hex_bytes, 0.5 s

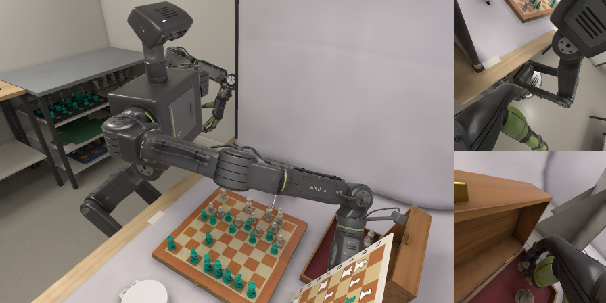R 283 664 412, 1 100 0, -28 0 -96, 15, tips 15 32 124, 24 61 125, 6 61 125, -10 40 67, -21 39 59. L -133 598 1207, -87 48 10, -24 -60 76, 96, tips 15 12 123, 21 -106 124, 4 -106 125, -13 -107 122, -28 -104 102. Base. Camera 1453, -1 55 84, 100 1 0

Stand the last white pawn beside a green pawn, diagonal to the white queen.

800800800800800800F897F68208028017AE802800798802800800800800800800800800800800800800000800800800800800800800800800800800800800800800800800800
